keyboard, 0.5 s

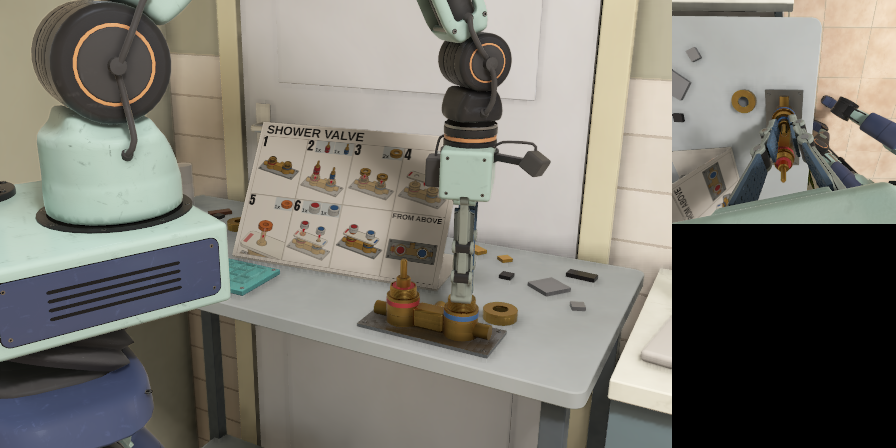R 159 372 877, 0 100 0, -25 0 -97, 19. Base. Camera 450, 0 31 95, 100 1 0

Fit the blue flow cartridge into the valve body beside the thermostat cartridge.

> r2 z27
